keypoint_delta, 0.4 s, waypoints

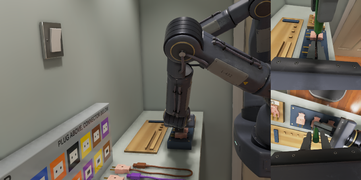R 173 258 1110, 0 100 0, 9 0 -100, 24. L 172 350 1106, 22 40 89, 97 0 -24, 4. Base. Camera 417, -1 18 98, 100 5 0

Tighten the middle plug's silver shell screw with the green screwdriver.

R500498500482500494518500505 L500501500505501498496501500 B500500500
